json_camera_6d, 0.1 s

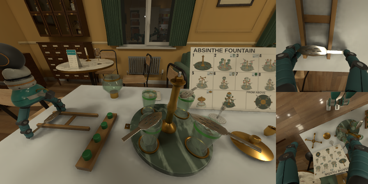R 343 -147 -65, 0 87 50, -91 -21 37, 126, tips 0 -75 146, 12 74 147, -12 74 147. L -363 108 369, 0 86 50, -10 50 -86, 116, tips 0 67 146, 12 -66 147, -12 -66 147. Base. Head 25 30. Camera 300, 0 -87 -50
{"right": {"position": [0.343, -0.147, -0.065], "rotation": [-0.422, 0.453, -0.785, -0.906, -0.208, 0.368], "gripper": 0.126, "thumb": [0.000, -0.075, 0.146], "index": [0.012, 0.074, 0.147], "middle": [-0.012, 0.074, 0.147]}, "left": {"position": [-0.363, 0.108, 0.369], "rotation": [0.995, 0.047, -0.083, -0.096, 0.502, -0.860], "gripper": 0.116, "thumb": [0.000, 0.067, 0.146], "index": [0.012, -0.066, 0.147], "middle": [-0.012, -0.066, 0.147]}, "base": [0.000, 0.000, 0.000], "head": [0.436, 0.523]}

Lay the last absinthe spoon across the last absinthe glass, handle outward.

{"right": {"position": [0.343, -0.147, -0.065], "rotation": [-0.422, 0.453, -0.785, -0.906, -0.208, 0.368], "gripper": 0.126, "thumb": [0.000, -0.075, 0.146], "index": [0.012, 0.074, 0.147], "middle": [-0.012, 0.074, 0.147]}, "left": {"position": [-0.362, 0.103, 0.367], "rotation": [0.997, 0.041, -0.072, -0.083, 0.503, -0.860], "gripper": 0.101, "thumb": [0.000, 0.059, 0.148], "index": [0.012, -0.060, 0.148], "middle": [-0.012, -0.060, 0.148]}, "base": [0.000, 0.000, 0.000], "head": [0.436, 0.523]}
